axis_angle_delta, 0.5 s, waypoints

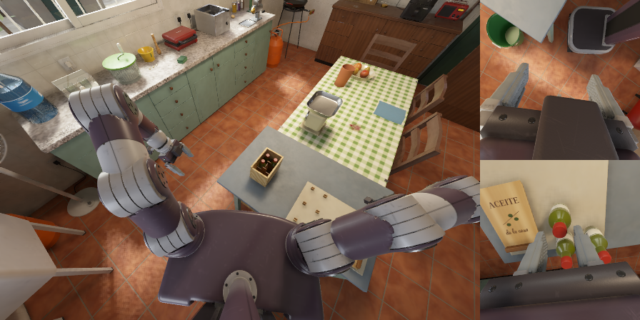R 225 -581 145, 0 0 -100, 86 -52 0, 42. L 360 299 307, -5 -39 -92, -99 14 0, 94. Base. Camera 10 6 953, 52 6 -85, 11 -99 0

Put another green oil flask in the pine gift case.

right position: 0.0 0.1 -2.2; rotation: -0.72 0.69 -0.01 0.7
left position: 0.0 0.0 0.0
base: 0.0 0.0 0.0
